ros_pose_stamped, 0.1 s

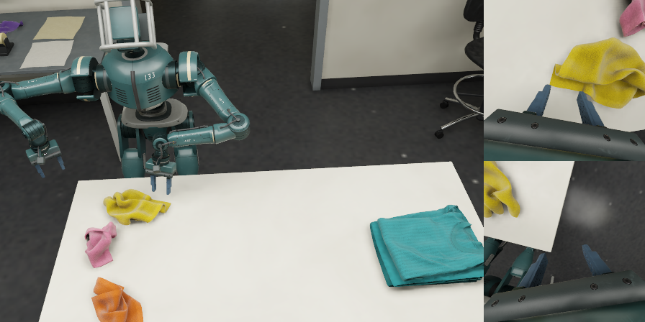R 379 -331 973, -1 0 -100, 49 -87 -1, 68. L 416 80 871, 33 -11 -94, -30 -95 0, 51. Base. Camera 1669 423 2281, -70 -1 -71, 3 100 -4
right_pose: {position: {x: 0.3790, y: -0.3312, z: 0.9730}, orientation: {x: -0.967, y: -0.256, z: 0.003, w: 0.003}}
right_gripper: {position: 0.0675}
left_pose: {position: {x: 0.4156, y: 0.0798, z: 0.8706}, orientation: {x: 0.973, y: -0.150, z: 0.175, w: 0.029}}
left_gripper: {position: 0.0515}
base: {forward: 0.0000, left: 0.0000, turn_left: 0.000}

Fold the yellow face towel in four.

left_pose: {position: {x: 0.4157, y: 0.0788, z: 0.8676}, orientation: {x: 0.973, y: -0.150, z: 0.175, w: 0.029}}
left_gripper: {position: 0.0485}
base: {forward: 0.0000, left: -0.0001, turn_left: 0.000}
